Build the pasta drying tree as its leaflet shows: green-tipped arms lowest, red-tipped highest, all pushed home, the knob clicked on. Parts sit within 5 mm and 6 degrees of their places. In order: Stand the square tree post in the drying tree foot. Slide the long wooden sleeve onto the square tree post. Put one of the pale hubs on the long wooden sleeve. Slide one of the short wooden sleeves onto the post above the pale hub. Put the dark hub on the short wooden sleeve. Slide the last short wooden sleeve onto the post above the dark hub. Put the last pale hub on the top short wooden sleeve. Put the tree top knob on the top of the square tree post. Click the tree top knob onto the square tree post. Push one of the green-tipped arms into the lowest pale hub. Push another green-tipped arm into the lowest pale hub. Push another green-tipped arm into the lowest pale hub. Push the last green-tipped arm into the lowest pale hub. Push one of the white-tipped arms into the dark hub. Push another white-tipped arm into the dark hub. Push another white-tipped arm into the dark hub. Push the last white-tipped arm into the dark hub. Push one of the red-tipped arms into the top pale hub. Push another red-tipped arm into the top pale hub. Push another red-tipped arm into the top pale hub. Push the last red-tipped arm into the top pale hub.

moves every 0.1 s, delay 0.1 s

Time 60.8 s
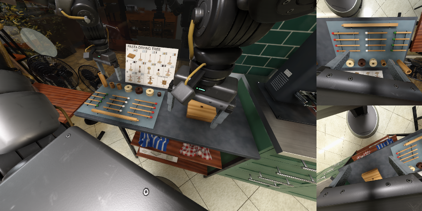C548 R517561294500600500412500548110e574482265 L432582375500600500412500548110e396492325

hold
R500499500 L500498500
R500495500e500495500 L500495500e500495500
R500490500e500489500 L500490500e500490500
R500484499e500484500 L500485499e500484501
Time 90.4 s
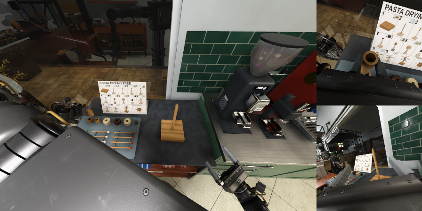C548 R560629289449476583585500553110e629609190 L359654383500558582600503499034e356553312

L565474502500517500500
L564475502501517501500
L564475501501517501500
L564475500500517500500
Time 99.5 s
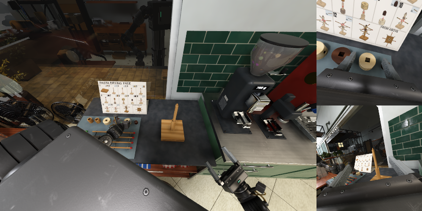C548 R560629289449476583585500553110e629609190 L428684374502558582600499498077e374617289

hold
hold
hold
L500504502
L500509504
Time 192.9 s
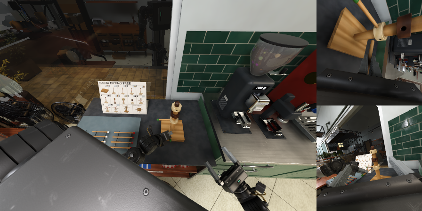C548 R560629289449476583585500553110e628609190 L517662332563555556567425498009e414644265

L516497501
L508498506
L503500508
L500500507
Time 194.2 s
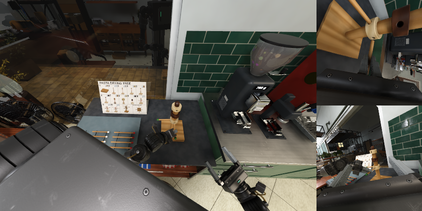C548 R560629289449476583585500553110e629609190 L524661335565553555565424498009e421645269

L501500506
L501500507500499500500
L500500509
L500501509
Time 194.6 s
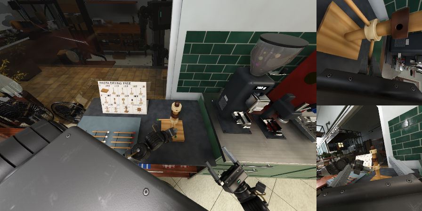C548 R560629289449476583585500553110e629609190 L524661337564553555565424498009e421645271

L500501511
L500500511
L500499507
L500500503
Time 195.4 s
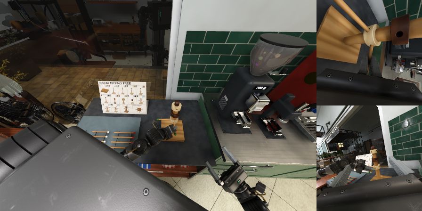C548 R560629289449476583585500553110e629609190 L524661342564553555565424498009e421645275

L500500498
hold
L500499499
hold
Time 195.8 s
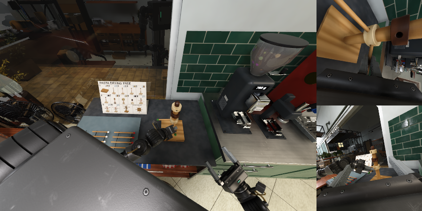C548 R560629289449476583585500553110e629609190 L524661341564553555565424498009e421645274

hold
hold
L500500500501500499519
hold
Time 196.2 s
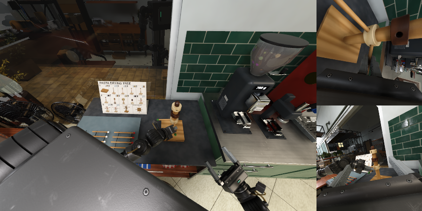C548 R560629289449476583585500553110e629609190 L524661341564553555565424498009e421645274

hold
hold
L498499498
L495496496
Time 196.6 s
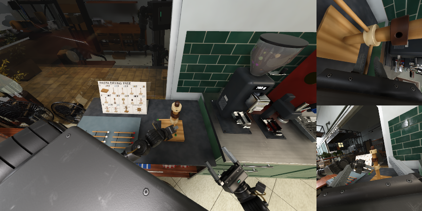C548 R560629289449476583585500553110e629609190 L524661341565552556564423498028e421645274

L490494493500501501500
L484491489499502501500
L474492487499505501500
L463495487498509503500
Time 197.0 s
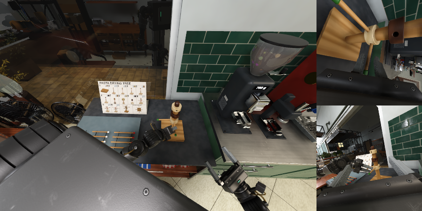C548 R560629289449476582585500553110e628609190 L520659338565553555565424497028e416644273

L453500490498515504500
L445507493497519506500
L439513494495522507500
L437514494495524508500
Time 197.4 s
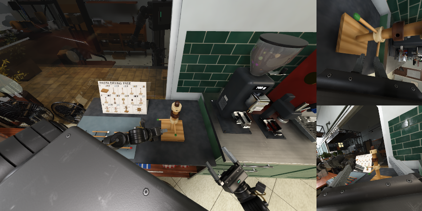C548 R560629289449476582585500553110e629609190 L502659334570558541568428486028e389630289

L437514494496524509500
L436514494497524509500
L435514495497524509500
L435514495497523509500
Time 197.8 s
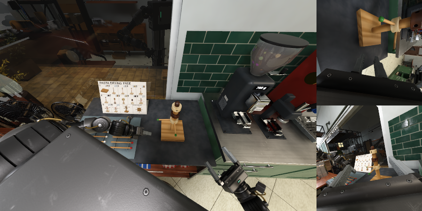C548 R560629289449476583585500553110e629609190 L479664331572567517569434470028e367601304

L434514496498523510500
L433513496499523510500
L434512496499523510500
L433512495500522510500
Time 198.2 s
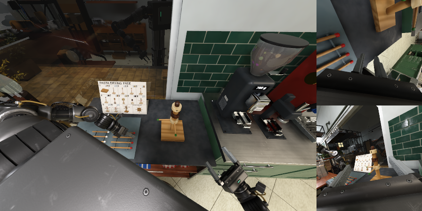C548 R560629289449476583585500553110e629609190 L452669329564576492563441450028e361581311

L433511496502521511500
L433511496504520511500
L433509496505519512500
L432508495506519512500
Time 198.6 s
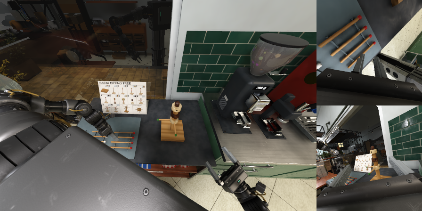C548 R560629289449476583585500553110e629609190 L421675327545586475551453428028e359570314

L432508496507518512500
L433508497507518511500
L434507497508517511500
L433507497509517511500
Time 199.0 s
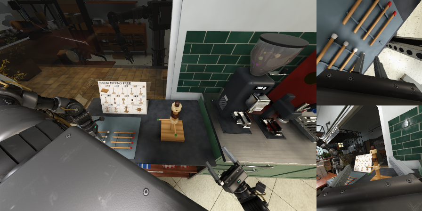C548 R560629289449476582585500553110e629609190 L392678326523594475536468413028e358560315

L434507497509517510500
L435506498510516509500
L437505499510515509500
L442505499509514508500
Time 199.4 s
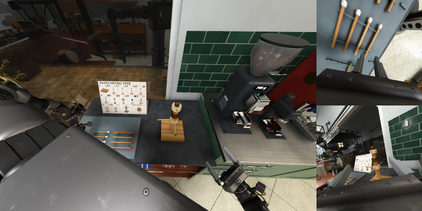C548 R560629289449476583585500553110e629609190 L365681325504599484517484403028e358553316

L451506499508512506500
L461508499507509504500
L471510499506507503500
L481511500504504503500
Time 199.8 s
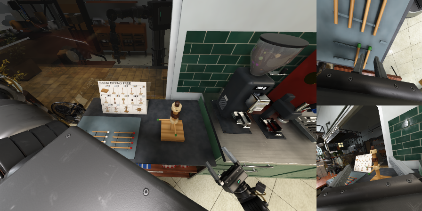C548 R560629289449476583585500553110e629609190 L343684324494600496500496400028e358553315

L490510500502502502500
L497508500
L500505500
hold
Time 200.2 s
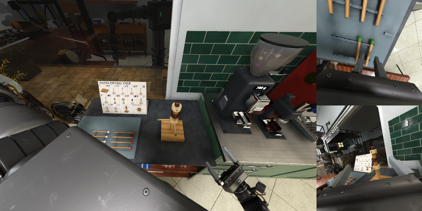C548 R560629289449476583585500553110e629609190 L338688324491600500496499400028e357557313

hold
hold
L500506500
L500512500
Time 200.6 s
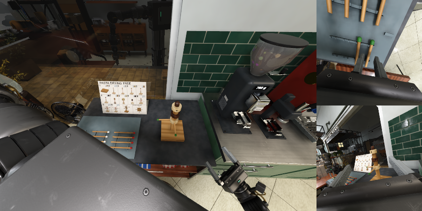C548 R560629289449476583585500553110e629609190 L338688324491600500496500400028e357558313

L500520500
L500524500
L501521499
L500513500501500500472
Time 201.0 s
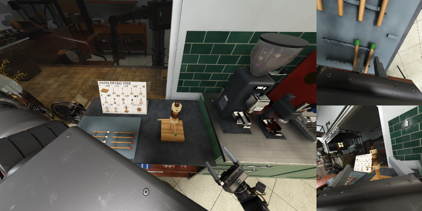C548 R560629289449476583585500553110e629609190 L338697324491600500496499400028e356566309

L500506500
L501502500
hold
hold
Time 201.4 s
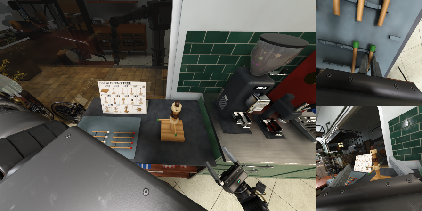C548 R560629289449476583585500553110e629609190 L338700324491600501496500400010e356570308

hold
L500499500
L500495500
L501490500
L507484499499499500500
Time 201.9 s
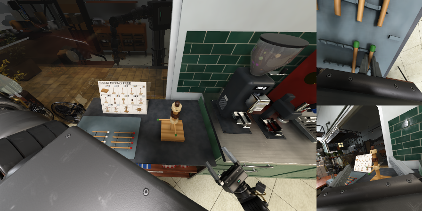C548 R560629289449476583585500553110e629609190 L338699324491600501496500400009e356569308

L516480499
L529479498498498500500
L543479497497497500500
L555482496496496500500
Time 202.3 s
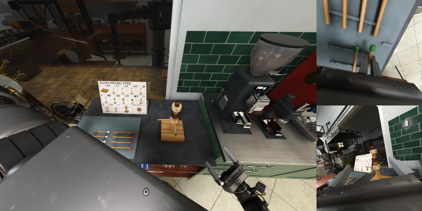C548 R560629289449476583585500553110e629609190 L347690324491600498499498400009e357560312

L562485495495495500500
L566487495495495499500
L566487496495495499500
L566487495495495499500
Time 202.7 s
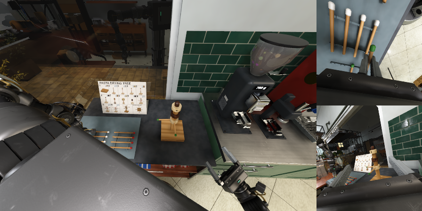C548 R560629289449476583585500553110e628609190 L370684322491599493505493400009e358556315

L566487495495495500500
L566487495495495500500
L566487495495495500500
L563488496495496499500
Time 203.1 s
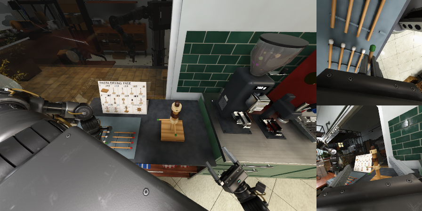C548 R560629289449476583585500553110e629609190 L401678320493599485513486402009e359570314

L561489496495496499500e532547520
L556490496496496500500e537527533
L551490497496496500500e538511539
L547490497496496499500e537502538
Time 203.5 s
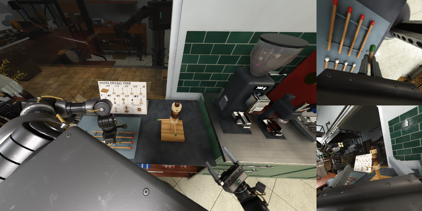C548 R560629289449476583585500553110e629609190 L425673318495598479518480404009e371588322

L552489496496496499500e543501539
L559488496496496499500e553502541
L566486496496496499500e560498542
L568486496495495499500e564492539
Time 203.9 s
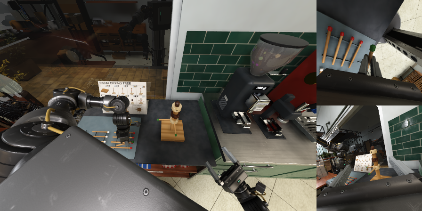C548 R560629289449476583585500553110e629609190 L448669316498596474523475406009e389589338

L567485496495495499500e565484535
L566486495496495498500e565479530
L565486495496495498500e565475525
L566486496496495498500e561481517
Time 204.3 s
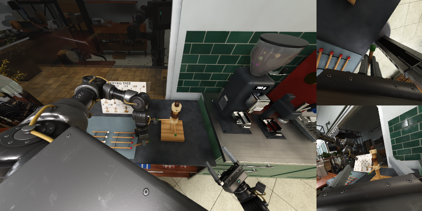C548 R560629289449476583585500553110e628609190 L476663314501595468529469410009e416583353

L567485496496495498500e557492508
L566486496496495498500e553498502
L565487497e558491500
L560488501501499500500e558480499
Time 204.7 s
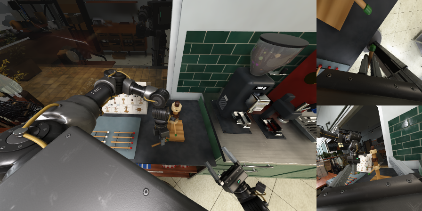C548 R560629289449476583585500553110e628609190 L504657313505592462535463414009e442578357

L554489507507502502500e564477494
L545491513514506505500e567466489
L538492521521511506500e573452482
L533492528527514507500e575446472
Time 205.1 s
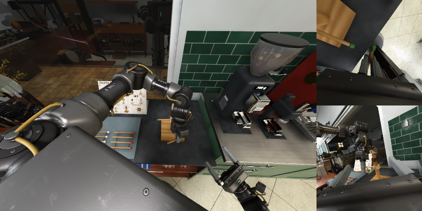C548 R560629289449476583585500553110e629609190 L525653316499597475531476408009e469568355

L530493532530515507500e570456464
L529495534530515506500e561472460
L529500538526514503500e546488465
Re500499500 L529505541521512501500e532503473
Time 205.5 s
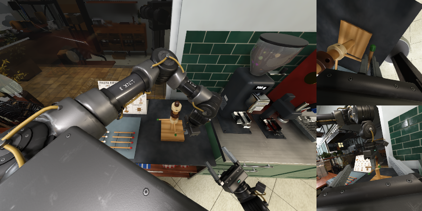C548 R559629289449476583585500553110e628609190 L536651328489599511514513402009e497550342

L526514543514509500500e520516483
L525521544507506500500e511527489
L521520540503504500500e505527493
L515520534501503500500e502530495
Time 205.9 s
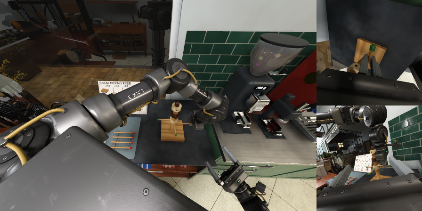C548 R560629289449476583585500553110e629609190 L549655345491594533500533406009e507555333

L508516524500503499500e499523499
L501512517e496516502
L494507510e494508506
L491504504e492503508
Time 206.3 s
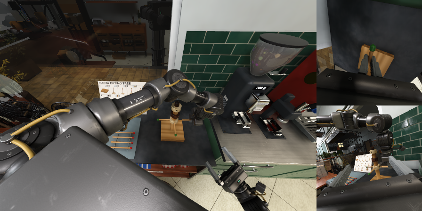C548 R560629289449476583585500553110e628609190 L553662357492594534497534406009e507564331

L492502500500500500500
L494500500
L496500499
L497500500
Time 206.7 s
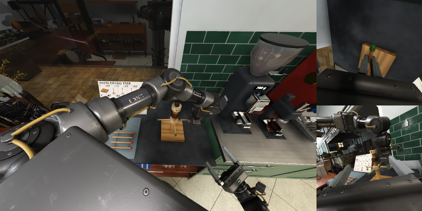C548 R560629289449476583585500553110e629609190 L550662358492594535497534406009e505564333

L498500500
L498500500
hold
hold
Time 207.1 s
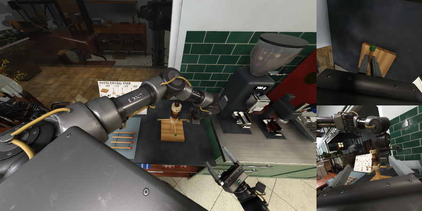C548 R560629289449476583585500553110e628609190 L549662357492594534497534406009e504564334

hold
L498500501
L496500501
L494500501500499500500
L493500501
L491500501
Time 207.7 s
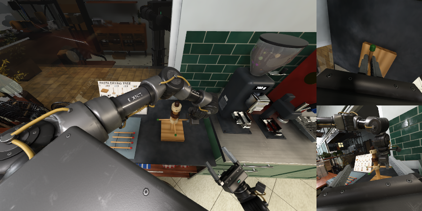C548 R560629289449476583585500553110e628609190 L548662358492594534497534406009e503564335

L490501500
L489501500
L489500500
L492499501
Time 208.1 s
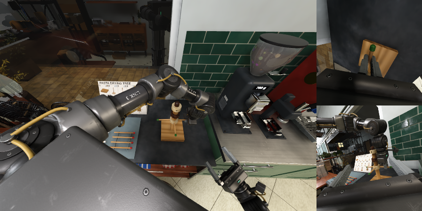C548 R560629289449476583585500553110e628609190 L545663358492594534498534406009e500564338

L495500500
L499500500
L501500500
hold
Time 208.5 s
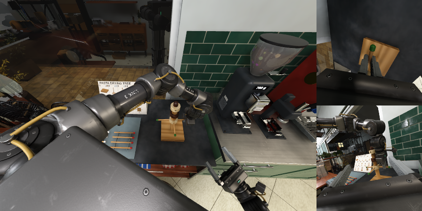C548 R560629289449476583585500553110e628609190 L542663358492594534498534406009e498563340

L501499499
L501499499
hold
L501500500
